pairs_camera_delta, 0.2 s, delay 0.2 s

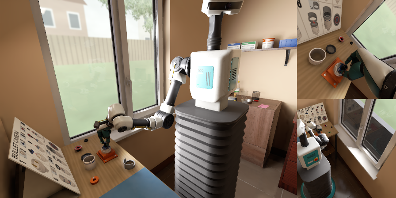R -240 241 780, 4 96 29, -82 -13 56, 11, tips 15 28 125, 15 66 125, 7 43 74, -10 40 66, -21 39 60. Base. Camera 520, -5 -96 -28

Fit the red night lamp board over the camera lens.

position x=-1 y=-6 z=-3 grip=+32 thumb thumb_x=+0 thumb_y=-22 thumb_z=+0 index index_x=+0 index_y=+21 index_z=+0 middle middle_x=+0 middle_y=+0 middle_z=-1 ring ring_x=+0 ring_y=+0 ring_z=+0 little little_x=+0 little_y=-1 little_z=+0 | base forward=+0 left=+0 turn_left=+0.0
